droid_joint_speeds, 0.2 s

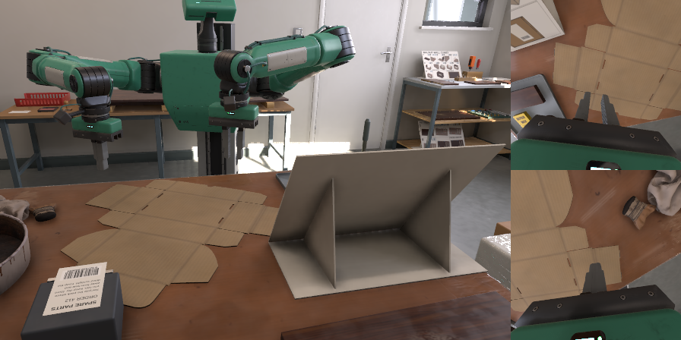R joints 101 27 -97 79 -80 90 -119, 679 -137 906, -1 -1 -100, -17 -99 1, 0. L joints 117 32 -115 83 114 -84 38, 663 201 950, -1 0 -100, -12 -99 1, 21. Torso joints 486. Base. Camera 1516 339 1246, -93 -9 -37, -11 99 2

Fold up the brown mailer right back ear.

[-0.18, -0.13, -0.07, -0.42, -0.10, -0.13, -0.28, 1.00, -0.34, -0.50, 0.03, -0.72, 0.02, 0.11, -0.29, 0.93, -0.003, 0.000, 0.000, 0.00]
